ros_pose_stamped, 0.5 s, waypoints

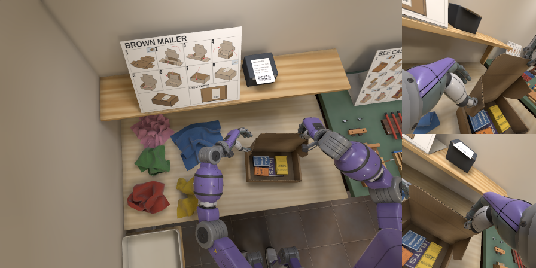R 633 -77 289, 0 0 -100, 99 -12 0, 0, tips 15 41 124, 21 53 125, 3 54 125, -12 53 121. L 653 118 189, -20 -78 -59, -97 24 0, 49, tips 15 -15 124, 21 -79 125, 4 -79 125, -13 -80 122. Base. Camera 375 358 1216, 32 -3 -95, -13 -99 -1
right_pose: {position: {x: 0.6332, y: -0.0773, z: 0.2889}, orientation: {x: 0.747, y: 0.665, z: 0.000, w: 0.001}}
right_gripper: {position: 0.0000}
right_thumb: {thumb_x: 0.0151, thumb_y: 0.0407, thumb_z: 0.1240}
right_index: {index_x: 0.0207, index_y: 0.0534, index_z: 0.1254}
right_middle: {middle_x: 0.0033, middle_y: 0.0536, middle_z: 0.1250}
right_ring: {ring_x: -0.0122, ring_y: 0.0533, ring_z: 0.1214}
left_pose: {position: {x: 0.6533, y: 0.1175, z: 0.1894}, orientation: {x: 0.549, y: -0.703, z: 0.279, w: 0.357}}
left_gripper: {position: 0.0487}
left_thumb: {thumb_x: 0.0146, thumb_y: -0.0153, thumb_z: 0.1244}
left_index: {index_x: 0.0208, index_y: -0.0792, index_z: 0.1253}
left_middle: {middle_x: 0.0044, middle_y: -0.0788, middle_z: 0.1254}
left_ring: {ring_x: -0.0126, ring_y: -0.0795, ring_z: 0.1218}
base: {forward: 0.0000, left: 0.0000, turn_left: 0.000}

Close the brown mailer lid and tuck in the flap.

right_pose: {position: {x: 0.6332, y: -0.0772, z: 0.2894}, orientation: {x: 0.747, y: 0.665, z: 0.000, w: 0.001}}
right_thumb: {thumb_x: 0.0172, thumb_y: 0.0608, thumb_z: 0.1158}
right_index: {index_x: 0.0202, index_y: 0.0424, index_z: 0.1210}
right_middle: {middle_x: 0.0039, middle_y: 0.0480, middle_z: 0.1223}
right_ring: {ring_x: -0.0126, ring_y: 0.0512, ring_z: 0.1207}
left_pose: {position: {x: 0.6458, y: 0.0829, z: 0.1890}, orientation: {x: 0.532, y: -0.716, z: 0.269, w: 0.364}}
left_gripper: {position: 0.0168}
left_thumb: {thumb_x: 0.0160, thumb_y: -0.0394, thumb_z: 0.1197}
left_index: {index_x: 0.0208, index_y: -0.0645, index_z: 0.1231}
left_middle: {middle_x: 0.0044, middle_y: -0.0698, middle_z: 0.1232}
left_ring: {ring_x: -0.0126, ring_y: -0.0706, ring_z: 0.1218}
